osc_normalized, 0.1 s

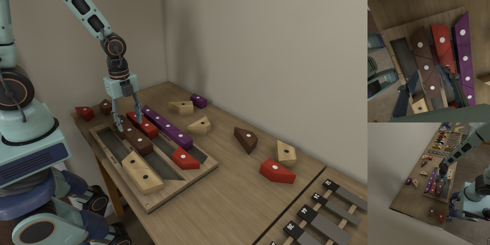R 318 -50 87, 0 -1 -100, 100 1 0, 66. Base. Camera 75 -695 537, 50 65 -57, 78 -62 -3

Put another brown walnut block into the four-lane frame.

[0.007, 0.166, 0.001, -0.002, 0.001, 0.009, 0.04, 0.000, 0.000, 0.000]
